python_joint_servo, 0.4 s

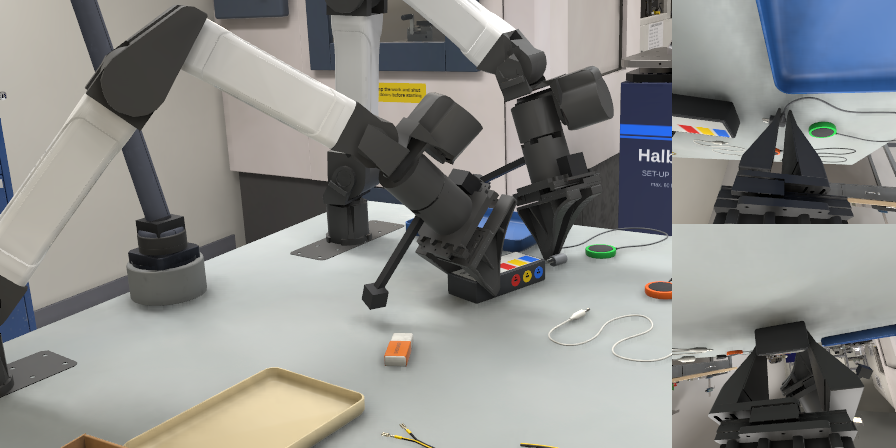R joints 57 42 82 11 77 -14, 351 196 15, 19 70 -69, -97 25 -1, 52. L joints -12 4 125 31 80 -28, 365 355 14, 35 -11 -93, 30 95 0, 10. Camera 911 -679 392, -64 72 -27, 76 65 -7
right.servo_j([0.990, 0.728, 1.429, 0.199, 1.340, -0.237])
right.gripper.move(0.052)
left.servo_j([-0.211, 0.075, 2.188, 0.546, 1.390, -0.484])
left.gripper.move(0.010)

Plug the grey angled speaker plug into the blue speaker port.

right.gripper.move(0.041)
left.servo_j([-0.207, 0.083, 2.179, 0.546, 1.390, -0.482])
